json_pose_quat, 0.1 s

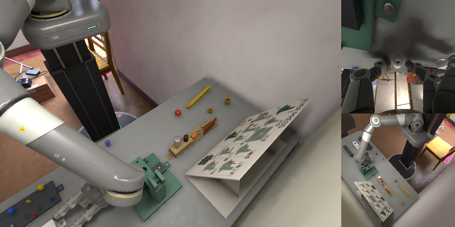R 531 -163 25, -54 -31 -78, 42 -90 7, 37, tips 0 -32 176, 30 125 157, 0 29 178, -30 125 157. Camera 860 -82 667, -51 39 -76, 61 79 0
{"arm": {"position": [0.531, -0.163, 0.025], "rotation": [0.102, 0.925, 0.193, -0.312], "gripper": 0.037, "thumb": [0.000, -0.032, 0.176], "index": [0.030, 0.125, 0.157], "middle": [0.000, 0.029, 0.178], "ring": [-0.030, 0.125, 0.157]}}

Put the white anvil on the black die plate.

{"arm": {"position": [0.530, -0.163, 0.024], "rotation": [0.103, 0.925, 0.192, -0.312], "gripper": 0.035, "thumb": [0.000, -0.029, 0.176], "index": [0.030, 0.124, 0.157], "middle": [0.000, 0.027, 0.178]}}
